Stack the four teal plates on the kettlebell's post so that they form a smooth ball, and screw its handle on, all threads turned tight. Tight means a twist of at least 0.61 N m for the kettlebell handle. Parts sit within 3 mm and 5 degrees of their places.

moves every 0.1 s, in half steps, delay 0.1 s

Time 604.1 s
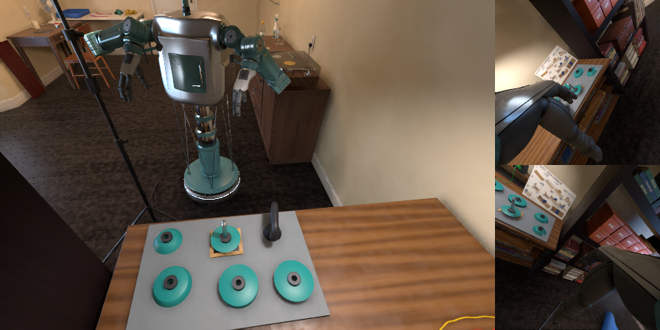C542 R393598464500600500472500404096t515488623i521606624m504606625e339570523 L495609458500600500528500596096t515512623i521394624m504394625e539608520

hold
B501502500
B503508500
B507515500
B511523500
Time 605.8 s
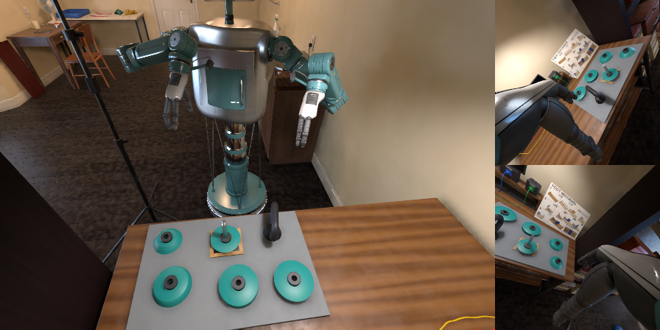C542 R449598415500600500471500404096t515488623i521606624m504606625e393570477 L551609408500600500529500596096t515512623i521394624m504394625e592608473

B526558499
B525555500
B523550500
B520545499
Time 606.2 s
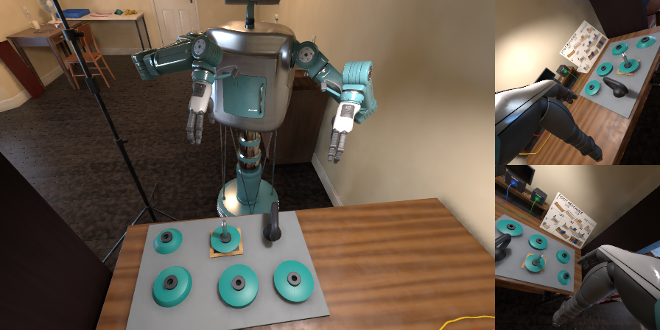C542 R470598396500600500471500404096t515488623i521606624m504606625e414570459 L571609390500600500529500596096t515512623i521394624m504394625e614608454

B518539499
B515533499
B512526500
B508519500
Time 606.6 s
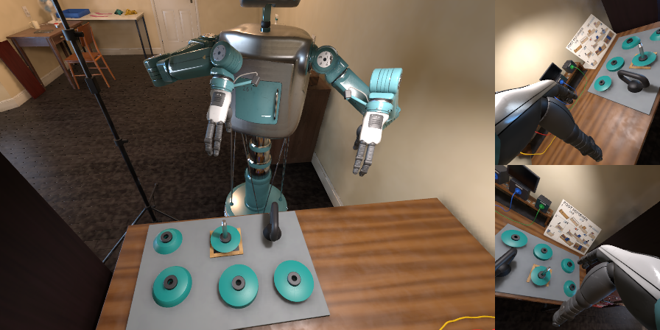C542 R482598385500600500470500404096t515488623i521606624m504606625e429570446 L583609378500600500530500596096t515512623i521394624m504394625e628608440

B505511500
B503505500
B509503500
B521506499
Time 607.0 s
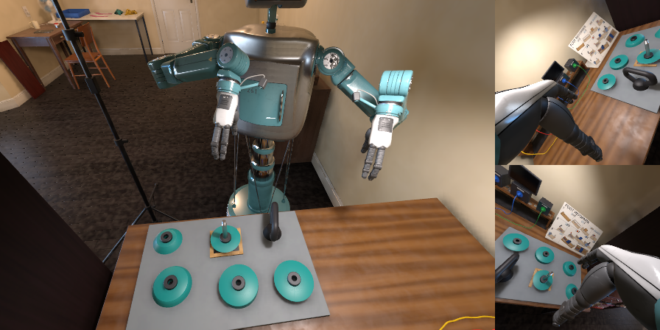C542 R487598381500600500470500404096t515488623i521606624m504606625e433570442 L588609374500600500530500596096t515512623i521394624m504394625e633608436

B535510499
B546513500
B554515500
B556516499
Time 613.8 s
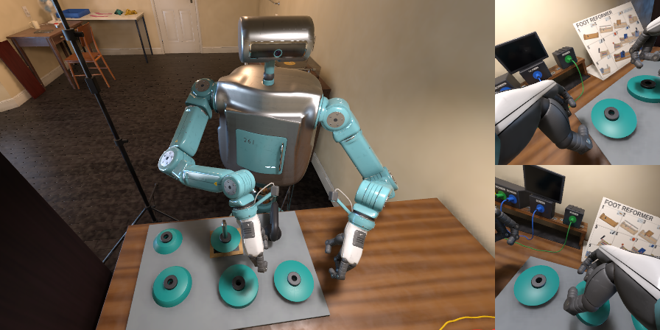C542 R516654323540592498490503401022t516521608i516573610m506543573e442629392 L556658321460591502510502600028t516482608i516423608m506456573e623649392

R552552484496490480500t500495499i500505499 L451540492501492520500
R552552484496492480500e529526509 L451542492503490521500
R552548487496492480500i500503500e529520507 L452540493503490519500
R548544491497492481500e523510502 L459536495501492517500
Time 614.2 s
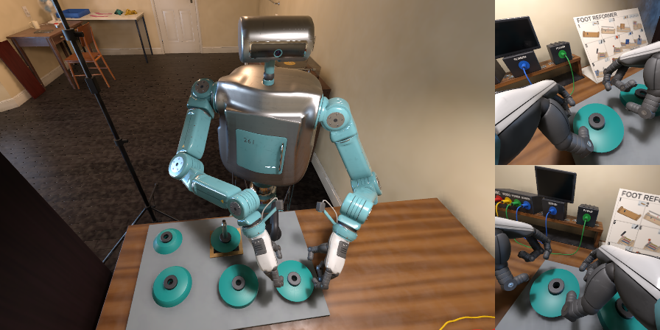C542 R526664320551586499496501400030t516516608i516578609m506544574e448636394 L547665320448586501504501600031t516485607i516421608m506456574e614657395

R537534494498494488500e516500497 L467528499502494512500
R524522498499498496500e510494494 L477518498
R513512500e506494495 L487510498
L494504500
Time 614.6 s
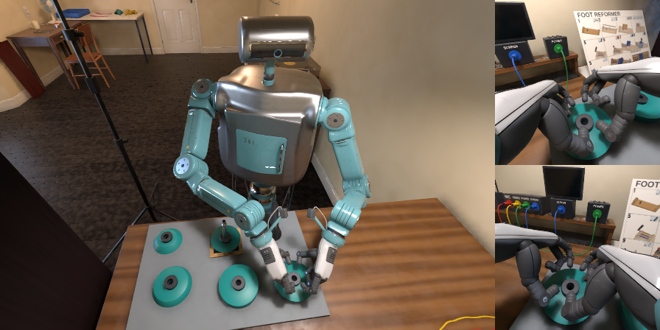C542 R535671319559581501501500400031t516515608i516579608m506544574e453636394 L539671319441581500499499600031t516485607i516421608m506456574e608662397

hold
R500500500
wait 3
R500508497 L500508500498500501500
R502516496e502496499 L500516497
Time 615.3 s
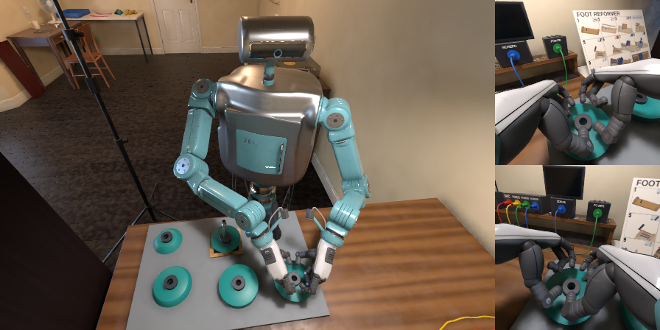C542 R535672319559581501501500400031t516515608i516579608m506544574e453636393 L539672319441581500499500600031t516485607i516421608m506456574e607662397

R502522499e500494497 L500522497
R502524499e500496497 L499524498
R503526500e502498499 L498526501
R503522500e502498499 L498524501
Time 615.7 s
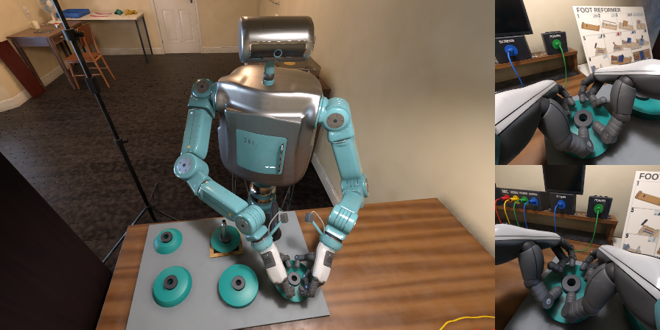C542 R535677318559581501501500400031t516515608i516579608m506544574e453635393 L538676318441581499499500600031t516485607i516421608m506456574e607663399

R502516499e502496499 L498518501
R500512500e500494497 L497510500
L499504498
hold
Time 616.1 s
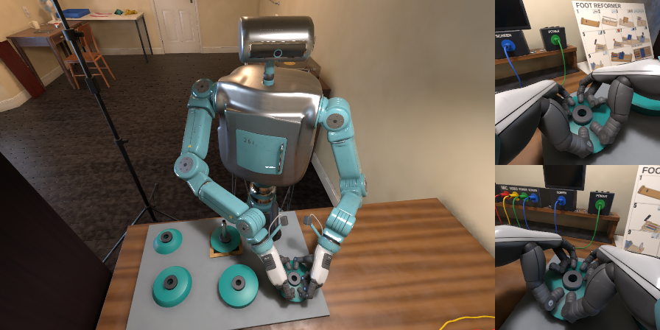C542 R536680318559581501501500400031t516515608i516579608m506544574e454634392 L538680318441580499499500600031t516485607i516421608m506456574e607663401

R500502500500500500500t499500500
Ri499500500 L500502500
Rt500502499i500497500 Lt500497500i500503500
Rt500505499i500495500 Lt501495499i501505500
Lt500495499
Rt501505500i501495500 L500502500t500496500i500505500
Rt501504500i501495500 Lt500496500i500505500
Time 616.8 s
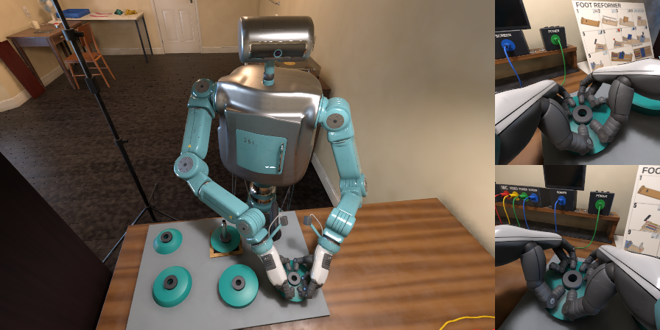C542 R536680318559581500501500400027t516518607i516576608m506544574e454634392 L538680318441581499499500600027t517482607i516424608m506456574e607663401

Ri501495500 Li500505500
Ri500495500 Li501505500
Rt499497500i500495500 Lt500498500i501505500
Rt499503499i500495498m500500499 Lt500501500i501503499
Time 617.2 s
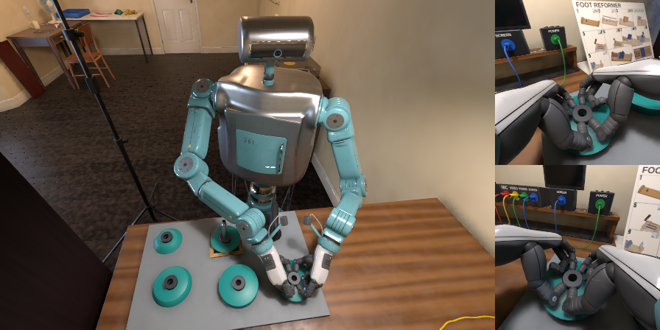C542 R536680318559581501501500400020t517521607i517570608m506544574e454634392 L538680318441581499499500600020t517478607i517430608m506456574e607663401

Rt500510497i502490495m500500497 Lt500494498i501508496m500500497
Rt501515495i503486493 Lt500487496i502513494
Rm500500497 Lt501485495i503514493m500500497
Rt501517494i503483492m500500497 Lt500488496i502513494m500500497
R504500499499498498500m500500497 L496502501498502501500t501486495i503515493m500500497
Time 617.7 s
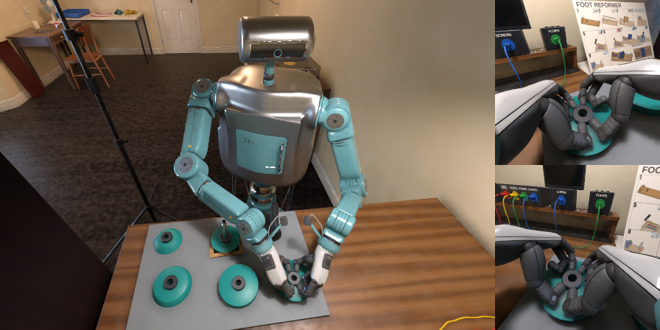C542 R536680318559581501501500400019t517521607i517569608m506544571e454634392 L538680318441581499499500600019t517478607i517431608m506456571e607663401

R507502499499498496500m500500497e502492496 L492502499500502503500m500500497
R511502501499498496500m500500497e502488493 L490502501501504504500m500500497
R514502501499496496500e505490493 L486502502500504506500m500500497
R517502501500494494500m500500497 L483502501500504506500
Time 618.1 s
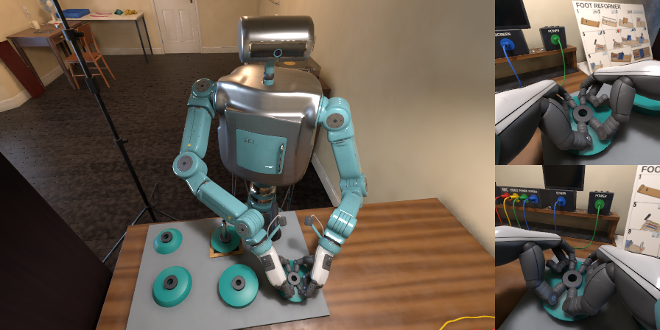C542 R536680318560580501501500400019t517522607i517569608m506544567e453633392 L538680318439580500500500600019t517478607i517431608m506456567e607663401

R521500503 L480502504500506506500m500500497
R524500503499494496500m500500497 L477500504500506506500
R527498504498494494500 L477498504500506506500
R528494505 L477494504m500499498
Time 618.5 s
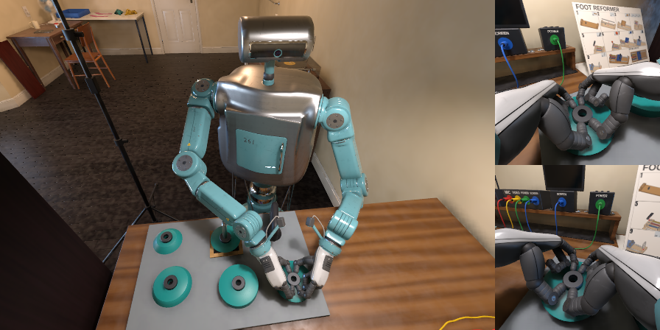C542 R536680318562578502504500400020t516521607i517569608m506544564e453632391 L538680318437578501502500600019t516477607i517430608m506456564e607663401

R526486506m500501499 L478486505
R525470508 L478470505
R522452507 L478452505
R520432512 L477430509
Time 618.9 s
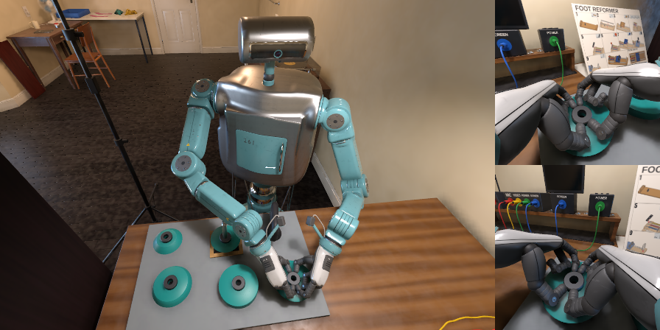C542 R536677317563578502503500400020t514521608i517569608m506545563e452632391 L537677318437578502502500600020t514477607i517430608m506455562e607663400

R516418513 L473416512
R509410516500496497500 L466410516
R500414521 L457414521
R491422529 L447420527500506503500
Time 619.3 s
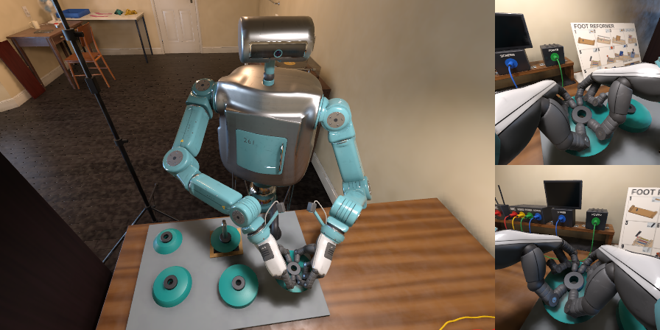C542 R534662319563578502503500400020t514521608i517569608m506545563e447627390 L535662319437578501502500600020t513477607i517430608m506455562e607661394

R480428535499496498500 L439428533500508503500
R473440542499498498500 L430438541
R465450545 L424448544
R459462548 L417460547497508503500
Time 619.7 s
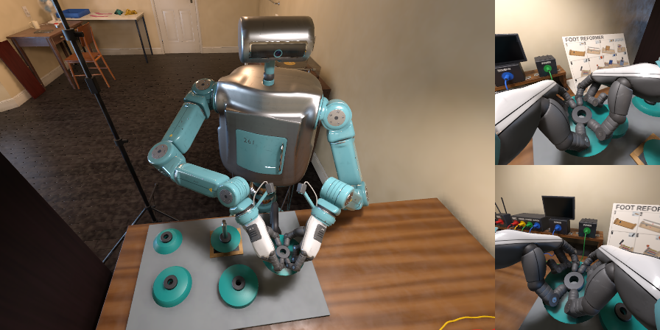C542 R524649325563578501501500400020t514521608i517569607m506545563e436622391 L525649326437578502503500600020t513477607i517430608m506455562e600660386

R458472549500496497500e441490526 L415470549
R456480550e441492532 L415480551
R455486552499496498500e443496538 L413484553500506503500
R453490553e444498542 L411488552500508503500
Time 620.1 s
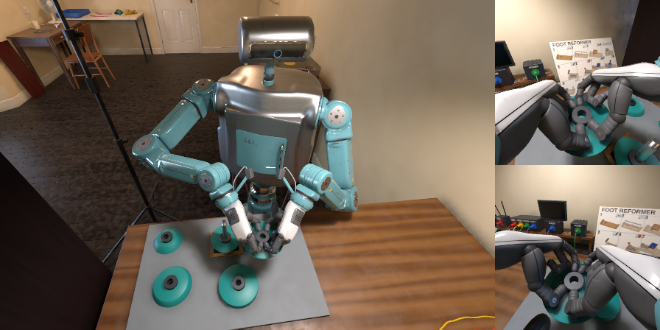C542 R512645333563578500500500400020t513521608i517569607m506545563e421621398 L513646333437578502504501600020t513477607i517430608m506455562e590661382

R452492551500496497500e447496545 L411490552
R453494550500496497500e449496548 L412492551e446492483
R456494550499496498500e452494551 L413492553500508503500e460480468
R458494549499496498500e456492550 L417492550e462472461
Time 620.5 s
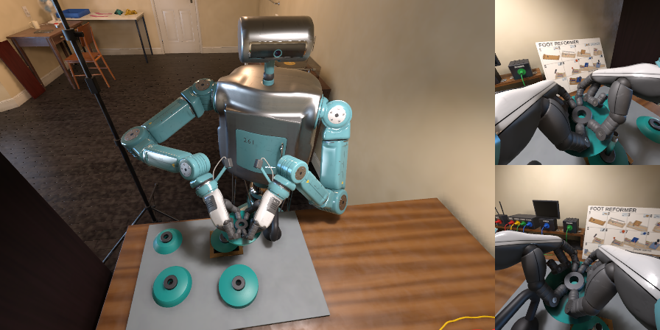C542 R495645343563577499499500400020t513521608i517569607m506545563e408620410 L496645344437578503505500600020t513477607i517430607m506455562e578661381

R461494547e461490549 L420490547e460470463
R474494538e473490539 L434490540e466470466
R491494529 L449492530e474474470
R509496516 L466492519e482484482
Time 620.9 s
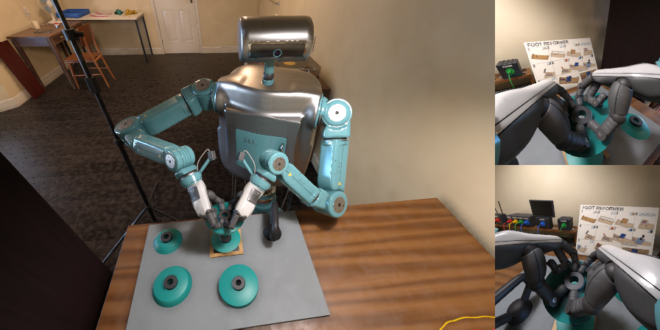C542 R483645351563577499498500400020t513521608i517569607m506545563e398618422 L484645351437578504506500600020t513477607i517430607m506455562e573656374

R518494509
R524494506
hold
hold
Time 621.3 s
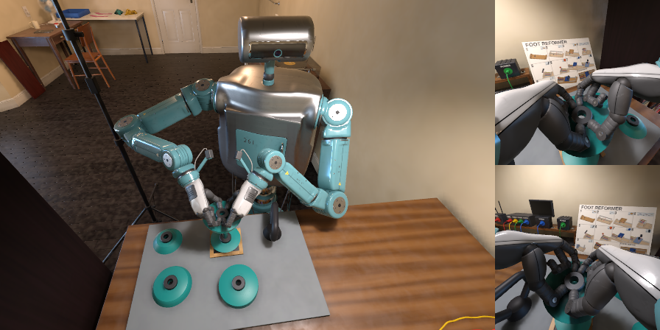C542 R482645352563577499498500400020t513521608i517569607m506545563e397617425 L483645352437578504506500600020t513478607i517430607m506455562e572654372

R526496506503494497500 L484492509501506502500
R528498508507494496500 L487496509508506501500e491490489
R529502507510494497500 L489498509511504501500e494488487
R528504505 L488502508
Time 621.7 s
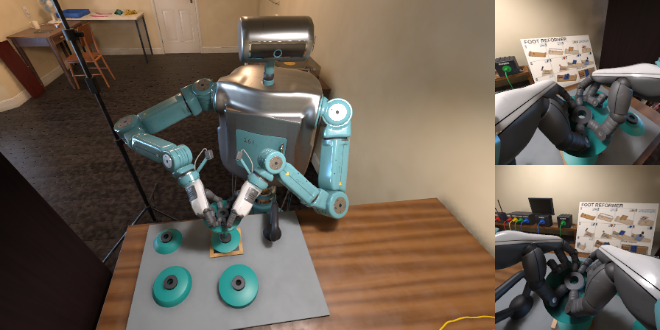C542 R483646352564577502498504400021t513521608i517569607m506545563e397617424 L484646353437578508507496600020t513478607i517431607m506455562e573654372

R525504505 L485502507
R524506506 L482504507
R524506506 L482504507
R524506506 L482504507
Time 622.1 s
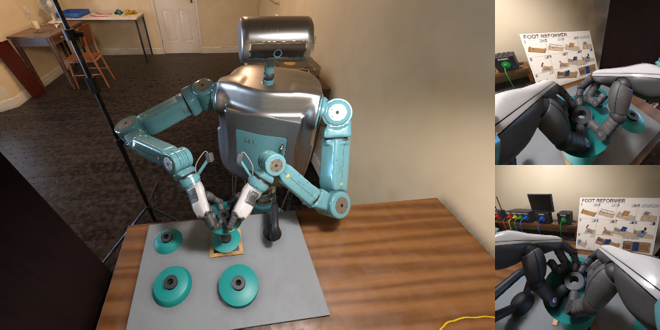C542 R483648352564577504498506400021t513521608i517569607m506545563e397618423 L484648353438578509506494600020t513478607i517431607m506455562e574654372

R524506506 L482504507
R522506505 L482504507
R524506503 L482502507
R524504503 L484500506
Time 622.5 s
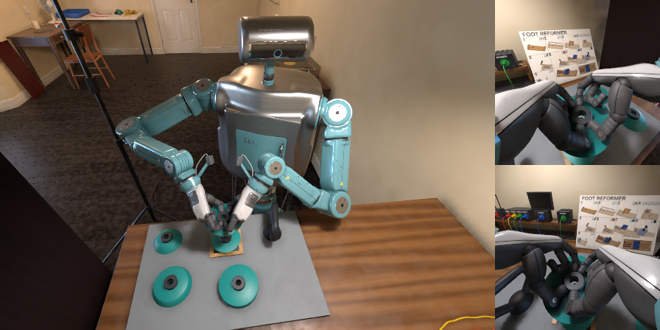C542 R483650353564577504498506400021t513521608i517569607m506545563e398619424 L484650353438578509506494600020t513478607i517431607m506455562e575655373

L482496507
R524496506
hold
hold
R524508506 L482504507
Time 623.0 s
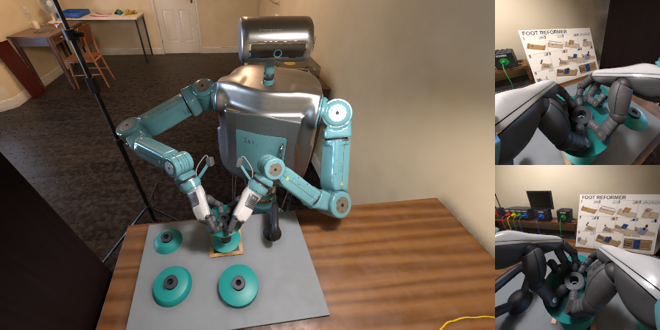C542 R483652352564577503498506400021t513521608i517569607m506545563e398620424 L484652353438578509506494600020t513478607i517431607m506455562e576655373

R524522506 L482520507
R525536505 L482534507
R525542505 L484540506
R525548505 L482544507
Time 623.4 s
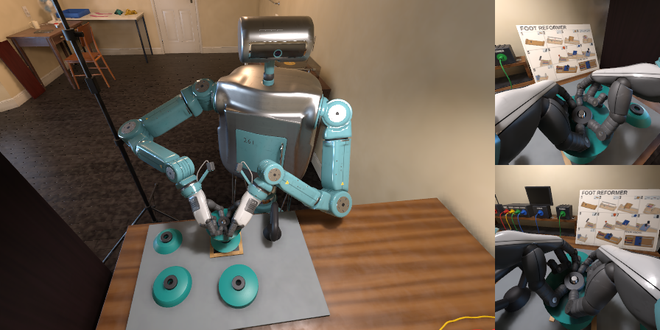C542 R483658352564577504498506400021t513521608i517569607m506545563e398623425 L484658353438578509506494600020t513478607i517431607m506455562e578657376

R525548505 L482544507e509508513
R525544505 L482542507
R525538505 L482536507
R524530506 L482528507
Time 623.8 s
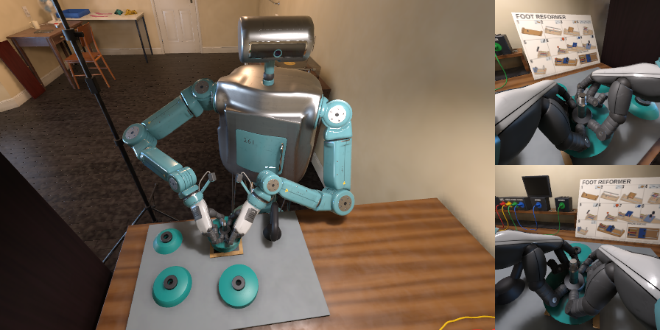C542 R483669352564577504498506400021t513521608i517569607m506545563e400628426 L484669352438578509506494600020t513478607i517431607m506455562e582660380

R525522505e511510491 L482520507
R525514505 L482512507
R525506505 L484504506
R525502505 L482500507
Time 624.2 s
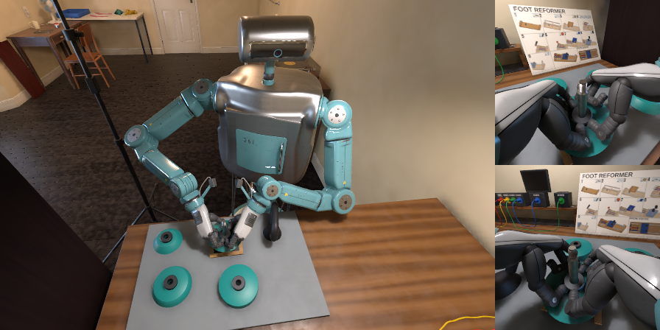C542 R483674352564577504498506400021t513521608i517569607m506545563e401630427 L484674352437578509507494600020t514478607i517430607m506455562e584661382

R525502505
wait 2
R515502505495500504500t502509497i501491497 L491498505495500497500t502493498i501508498
R505502506492502509500t500500501i500499500 L500498506491498492500t499500500i500501500
R500502506492504509500t500499500i500501500 L505498506492498494500t500501500i500499500
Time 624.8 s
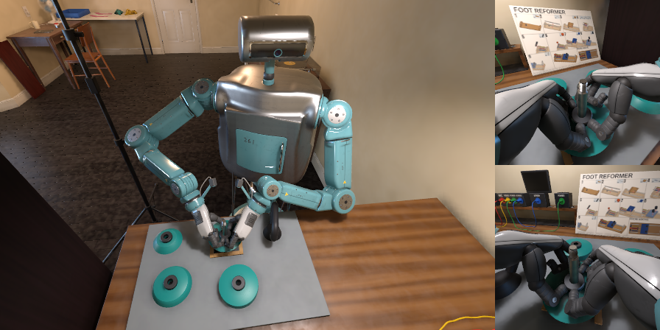C542 R483674352564577502498504400021t513521608i517569607m506545563e401630427 L484675353438578507506496600020t514478607i517430607m506455562e584661383

R494502505494504508500t500497500i500501500 L511498504493498495500t500503500i500498499
R493498504t499496500i500502500 L511494501t500504500i500498499
R493490501500500503500t497496500i499502499 L504488499i500497500
R497476500t499493502i499509500m500499504 L502474499t500505501i499493501m500501505
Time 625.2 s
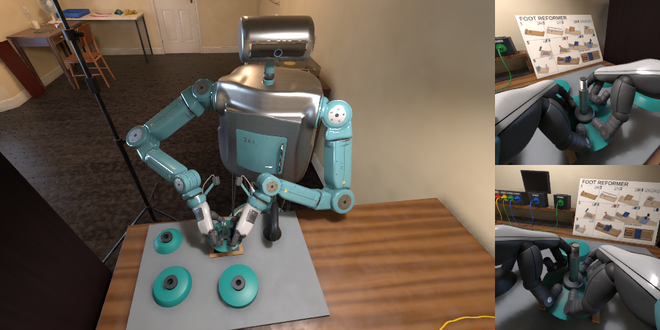C542 R482674353559580497496500400023t514519607i517571608m506545563e401631429 L486674353441580503505500600023t514480606i517428607m506455562e584662383

R500458500t502496500i499508500m500498507 L500458500t501504501m500501506e487490479
R500436500t503498500i499505501m500499509 L500436500m500499507e478484471
R500418497 L500418497m500500506e470478465
R504412486500502500500m500501505 L503412485500502500500t501501500m500500505
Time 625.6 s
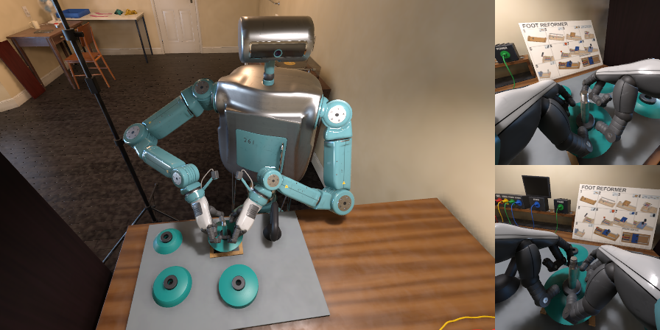C542 R482668353559581498496500400031t514514608i516578608m506543568e399628428 L486668353441581502504500600030t514484607i516422608m506456567e582660379

R510420468500504500500t501501500 L508420467500504500500m500501504
R520448441500506500500 L518448440500506500500
R527478417500506500500e539490432 L524480417
R529496407500504500500 L529498404500504500500
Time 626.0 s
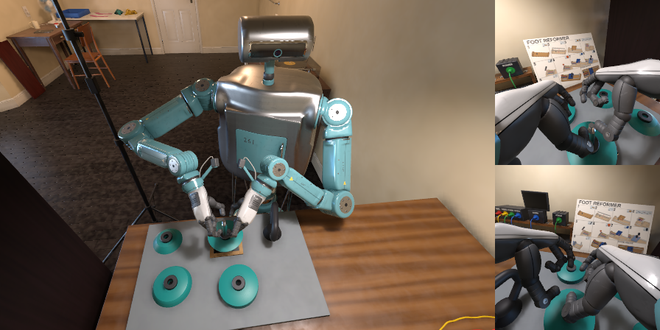C542 R484650346559581496493500400031t515515608i516579608m506544574e401622419 L488650346441580504507500600031t516485607i516422608m506457574e578653371

R527506406500504500500 L529504404500506500500
R527520411500506500500 L527518409
R525538418497506500500 L525538415500504500500e532486494
R520562433497506500500 L520562433500504500500e529498504
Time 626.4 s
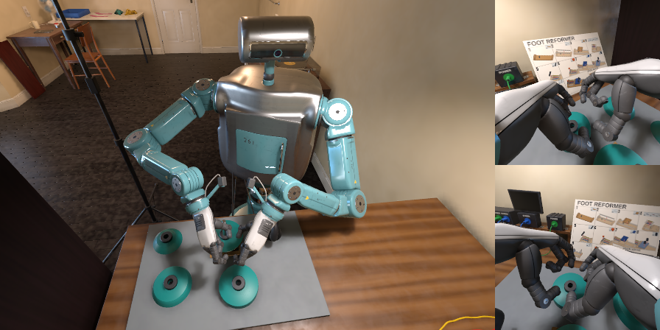C542 R490651327559581495490501401030t516515608i516579608m506544574e412621405 L494651326441581506511500599031t516485607i516422608m506457574e586649367

R515582453498506501500 L514578451498504501500
R508586475 L506584474
R502576490 L502574490498502501500
R500558497e511522507 L500556500
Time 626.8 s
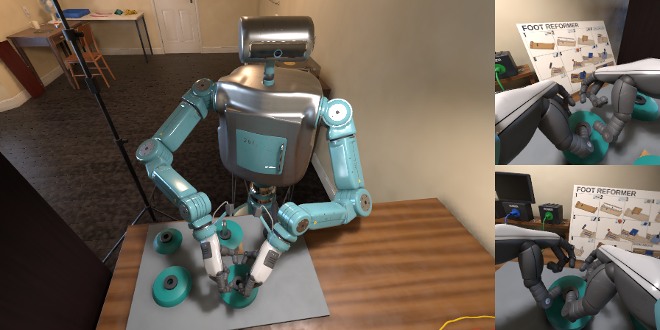C542 R493666316558581492487500401030t516515608i516579608m506544574e422628401 L497666315441580508514500599031t516485607i516422608m506457574e590650370

R500538500500502500500e505512503 L500536500
R500518500 L500518500
hold
hold
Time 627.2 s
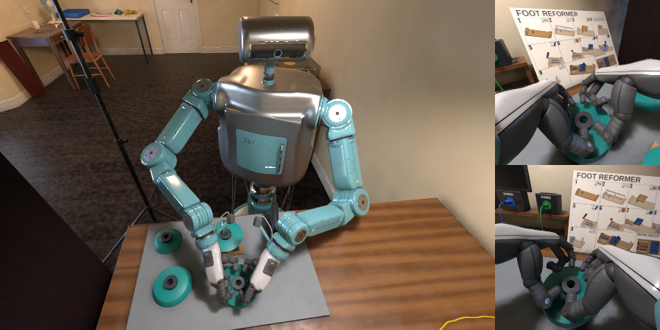C542 R493675315558581492486500401030t516515608i516579608m506544574e424631402 L497674315441580508514501599031t516485607i516422608m506457574e590653372

hold
hold
R501508502 L497506500500500497500
R501516502 L497514500
R503520500 L497520500502500499500
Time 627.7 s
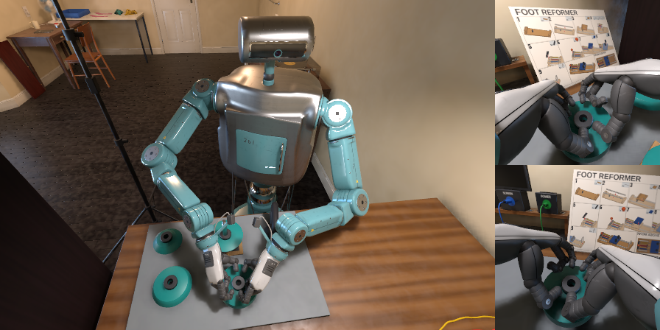C542 R493676316558581492486500401030t516515608i516579608m506544574e424632402 L497676315442581508514500599031t516485607i516422608m506457574e590653372

R503520500 L498522501
R502518499 L498518501
R500512500 L497512500
hold
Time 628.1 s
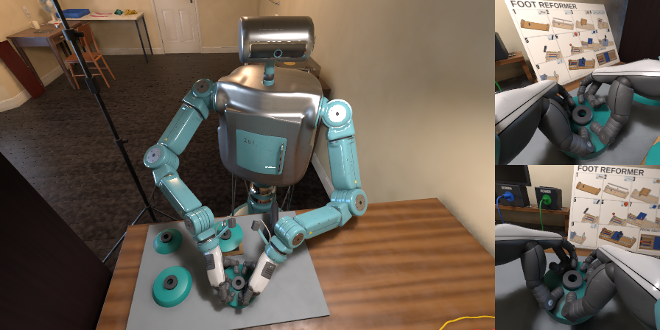C542 R494679315558581492486500401030t516515608i516579608m506544574e425634402 L496679315442581509514500599031t516485607i516422608m506457574e589654373

R500504500
R500504500500500500500t500499500
hold
Rt500502499i500498500 Lt500497499i500503500
Rt500504499i500496500 Lt501495499i501505500
hold
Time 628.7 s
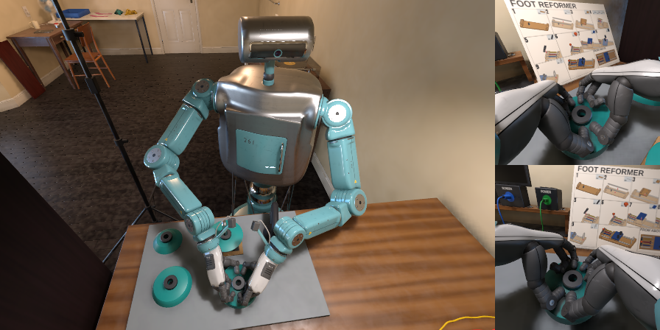C542 R494680315558581491486500401029t516516607i516578608m506544574e426634402 L496680315442581509514500599029t516484607i516423608m506457574e589654373

Rt501506500i501495500 Lt501495500i501505500
Ri501495500 Li500505500
Ri501495500 Lt500497500i500505500
Rt499499500i500495500 Lt499503500i500505500
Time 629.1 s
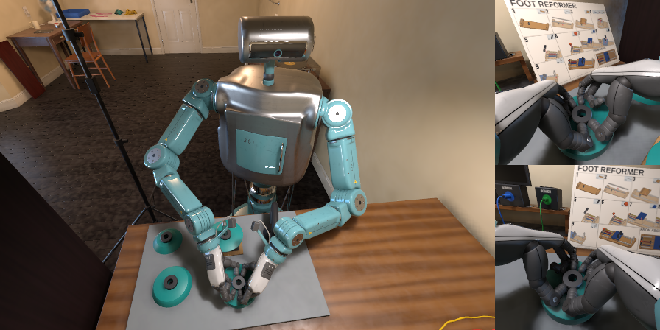C542 R494680316558581491486500401022t517521607i517573608m506544574e426634402 L496680315442581509514500599022t517479607i517428608m506457574e589654374

Rt499496500i500495500 Lt499501499i500502499
Rt499503499i500495498m500500499 Lt500494498i501507497m500500498
Rt500510497i502491495m500500497 Lt501487496i502512494m500500497
Rt501515495i503487493 Lt501485496i502514493m500500497
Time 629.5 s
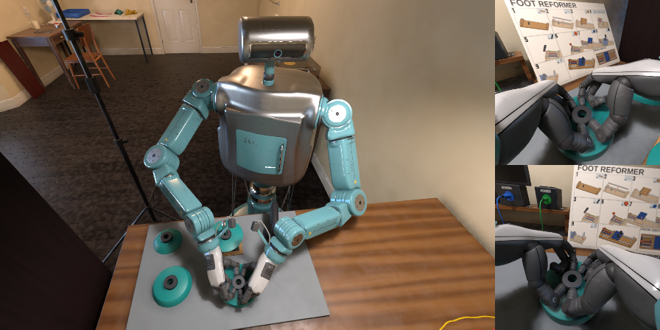C542 R494680315558581492486500401020t517521607i517568608m506544573e426634402 L496680315442581509514500599020t516479606i517431607m506457573e589654373

R502502499499500498500m500500497 L497500500t502484495i503516493m500500497
R506500498497498497500t501515495i503485493m500500497 L494500500500502503500t501488497i502513495m500500497
R509500498499496496500t501516495i503483493m500500497 L491500502501504504500t501488496i502514494m500500497
R513500497499496496500m500500497 L488502502501504504500t501486495i503516493m500500497
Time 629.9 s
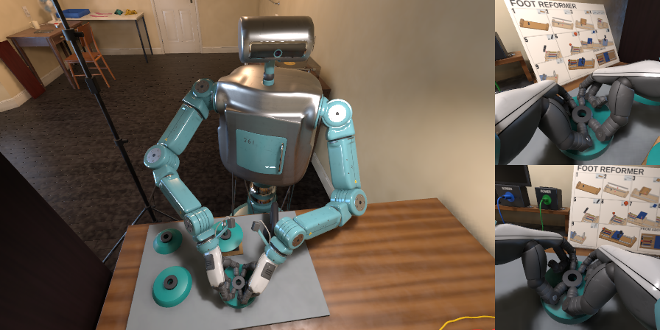C542 R494680316559580492487500401019t517522607i518569608m506544569e425634402 L496680315441580509515500599020t516478607i517431608m506456569e589654373

R517500499498496494500m500500497 L484502503501504504500t501485494i503517492m500500497
R520500499498496494500m500500497 L483502504500504506500m500500497
R523500499498494494500 L480500507500504506500t502485495m500500497
R526498499t501516494m500500497 L478498505501506504500
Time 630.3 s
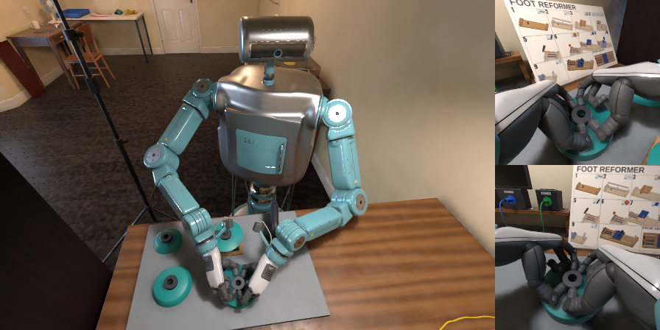C542 R494680315562578493488500401019t517522607i518569608m506544566e425634402 L496680315439579510516500599020t516478606i517430608m506456565e590654374

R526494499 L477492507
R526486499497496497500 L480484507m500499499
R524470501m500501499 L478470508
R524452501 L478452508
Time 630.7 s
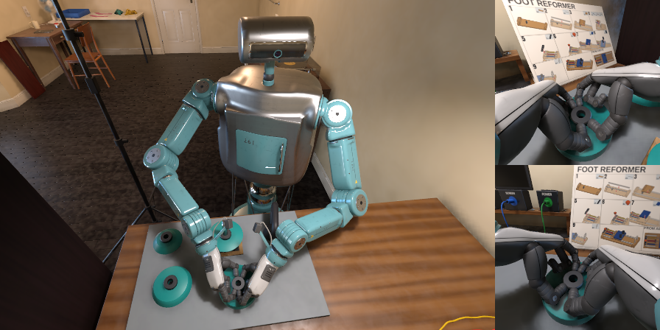C542 R494679315562578493489501401019t515522607i518569608m506544563e425634402 L495679315440579512517499598020t515478607i517430608m506456563e590654373

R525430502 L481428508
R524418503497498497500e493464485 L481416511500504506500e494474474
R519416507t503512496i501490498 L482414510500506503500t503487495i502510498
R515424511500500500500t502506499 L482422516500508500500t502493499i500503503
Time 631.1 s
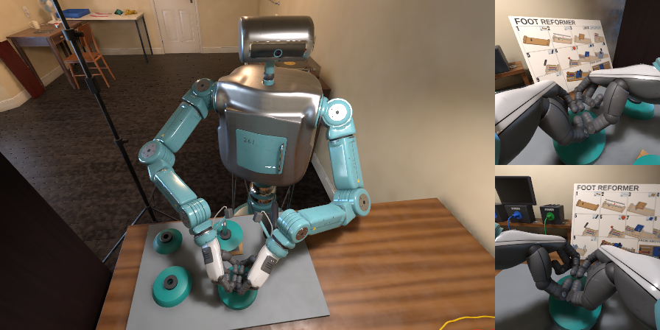C542 R495665315563577492488500401000t517536601i520552600m506545563e423629401 L494665315438578511518500598000t517465602i520447600m506455563e590651370

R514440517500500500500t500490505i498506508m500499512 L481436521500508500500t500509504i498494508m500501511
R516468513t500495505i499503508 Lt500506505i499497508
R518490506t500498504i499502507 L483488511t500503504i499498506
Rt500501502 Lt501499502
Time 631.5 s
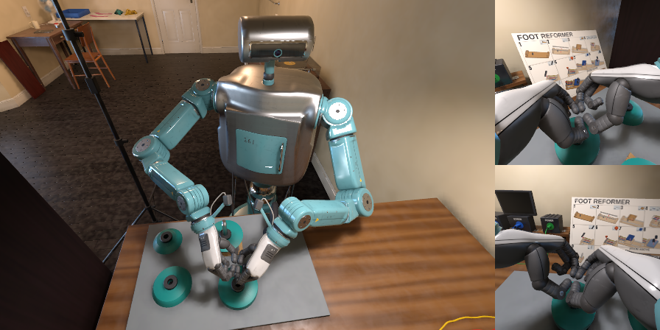C542 R494656317563577491486499401000t517533605i520553604m506543571e419624401 L494656317439578513520500598001t517467605i519446604m506457571e589647366

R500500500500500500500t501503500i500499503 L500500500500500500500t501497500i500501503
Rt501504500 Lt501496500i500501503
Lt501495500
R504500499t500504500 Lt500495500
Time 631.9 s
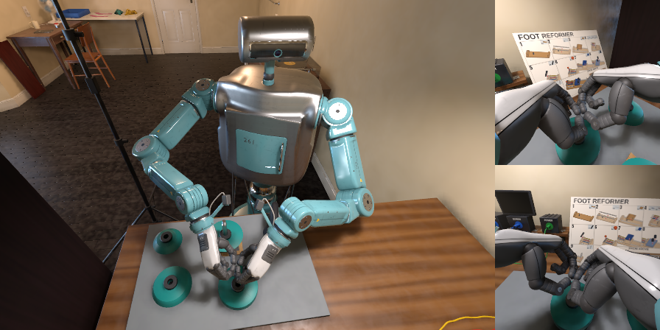C542 R493656317563577491485500401000t518537606i520551607m506544575e419624402 L494656317439578513519499598000t517464606i519448607m506457574e589647366

Rt500504500 Lt500495500
R504498499500500503500t500498500i499508501 L498498501499500498500t500503500i499493501
R501494502501502507500t500492500i497516500 L501494502498498494500t500509501i497485500
R500496500501504510500t499486500i496523499 L503496500498496491500t500514501i497479499
